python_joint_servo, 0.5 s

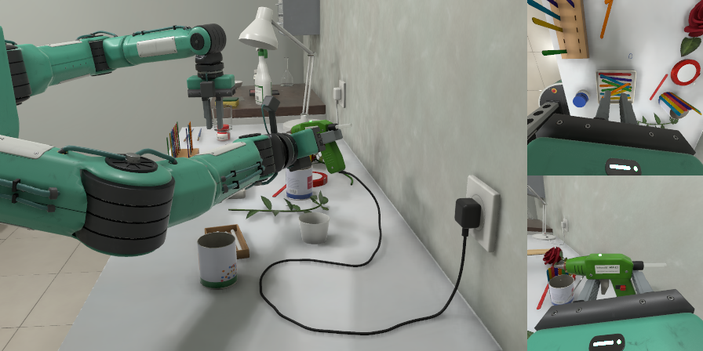R joints 76 4 -92 75 157 25 80, 735 242 181, 68 73 -3, 69 -62 37, 55. L joints 95 82 -88 112 91 -96 -68, 480 486 169, 1 4 -100, 99 -15 1, 17. Torso joints 523. Base. Camera 637 -801 438, -3 95 -30, 100 2 -4
right.servo_j([1.326, 0.067, -1.604, 1.309, 2.747, 0.439, 1.390])
right.gripper.move(0.055)
left.servo_j([1.655, 1.432, -1.535, 1.957, 1.580, -1.683, -1.195])
left.gripper.move(0.017)
torso.move(0.523)
base.move(0.000, 0.000, 0.000)

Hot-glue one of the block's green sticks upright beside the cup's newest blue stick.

right.servo_j([1.326, 0.067, -1.603, 1.308, 2.746, 0.439, 1.390])
left.servo_j([1.622, 1.745, -1.486, 2.154, 1.576, -1.708, -1.183])
